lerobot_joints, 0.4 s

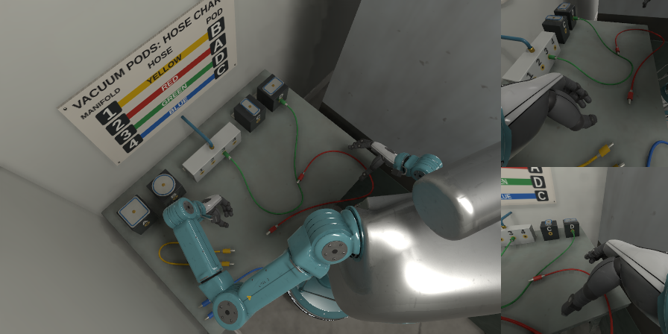R joints -4 9 -32 134 12 -72 46, 323 14 130, -6 63 -77, 100 8 -1, 96, tips 15 -12 123, 21 106 124, 4 106 125. L joints -39 43 51 104 88 -95 -19, 175 476 109, -42 -42 -80, -91 22 36, 26, tips 15 -26 124, 24 -67 125, 6 -67 125. Torso joints 399. Base. Camera -52 426 1181, 35 -4 -94, -10 -100 1
{"right_j1.pos": -4.2, "right_j2.pos": 8.7, "right_j3.pos": -32.2, "right_j4.pos": 133.9, "right_j5.pos": 11.8, "right_j6.pos": -71.8, "right_j7.pos": 45.5, "right_grip.pos": 100, "right_thumb_x.pos": 15.0, "right_thumb_y.pos": -11.9, "right_thumb_z.pos": 123.1, "right_index_x.pos": 21.2, "right_index_y.pos": 105.6, "right_index_z.pos": 124.2, "right_middle_x.pos": 4.0, "right_middle_y.pos": 106.2, "right_middle_z.pos": 125.3, "left_j1.pos": -38.6, "left_j2.pos": 42.5, "left_j3.pos": 51.3, "left_j4.pos": 104.0, "left_j5.pos": 88.2, "left_j6.pos": -94.7, "left_j7.pos": -19.2, "left_grip.pos": 27, "left_thumb_x.pos": 15.5, "left_thumb_y.pos": -26.3, "left_thumb_z.pos": 124.1, "left_index_x.pos": 24.0, "left_index_y.pos": -67.0, "left_index_z.pos": 125.4, "left_middle_x.pos": 6.2, "left_middle_y.pos": -67.0, "left_middle_z.pos": 125.4, "t1.pos": 398.9, "forward.pos": 0.0, "left.pos": 0.0, "turn_left.pos": 0.0}

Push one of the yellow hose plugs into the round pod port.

{"right_j1.pos": -4.1, "right_j2.pos": 8.7, "right_j3.pos": -32.2, "right_j4.pos": 134.0, "right_j5.pos": 11.8, "right_j6.pos": -72.0, "right_j7.pos": 45.6, "right_grip.pos": 100, "right_thumb_x.pos": 15.0, "right_thumb_y.pos": -11.9, "right_thumb_z.pos": 123.1, "right_index_x.pos": 21.2, "right_index_y.pos": 105.6, "right_index_z.pos": 124.3, "right_middle_x.pos": 4.0, "right_middle_y.pos": 106.1, "right_middle_z.pos": 125.3, "left_j1.pos": -39.9, "left_j2.pos": 22.3, "left_j3.pos": 62.5, "left_j4.pos": 113.0, "left_j5.pos": 81.9, "left_j6.pos": -88.3, "left_j7.pos": -37.1, "left_grip.pos": 27, "left_thumb_x.pos": 15.6, "left_thumb_y.pos": -26.0, "left_thumb_z.pos": 124.1, "left_index_x.pos": 24.0, "left_index_y.pos": -67.0, "left_index_z.pos": 125.4, "left_middle_x.pos": 6.3, "left_middle_y.pos": -67.2, "left_middle_z.pos": 125.2, "t1.pos": 398.0, "forward.pos": 0.2, "left.pos": 0.1, "turn_left.pos": 0.0}
